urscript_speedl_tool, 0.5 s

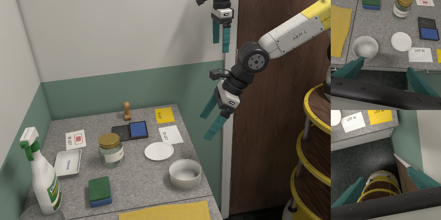R 192 403 1197, 0 100 0, -16 0 99, 110. L 95 551 847, -51 86 3, 0 -3 100, 110. Camera 707, -3 50 87, 100 7 0

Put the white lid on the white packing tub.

speedl(in_tool([0.000, 0.001, 0.000, 0.00, 0.00, 0.00]), a=5) # right
rq_move(0) # right
speedl(in_tool([0.093, 0.090, 0.201, -0.02, 0.21, 0.05]), a=5) # left
rq_move(0) # left
